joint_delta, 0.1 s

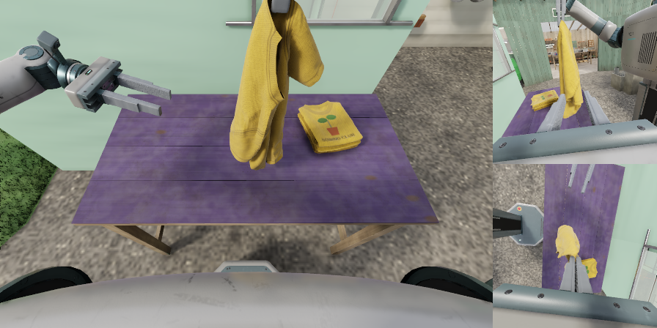R joints 129 23 -87 105 -60 97 -3, 481 -47 523, 17 0 -99, 98 -4 17, 2. L joints 65 67 -70 105 157 -65 -83, 497 196 321, -19 -96 -20, -98 19 4, 45. Torso joints 741. Base. Head 0 58. Camera 124 2 651, 53 0 -85, 0 -100 0

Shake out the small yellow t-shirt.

R505496488489506496555498 L495509502517498529501500 B500500500
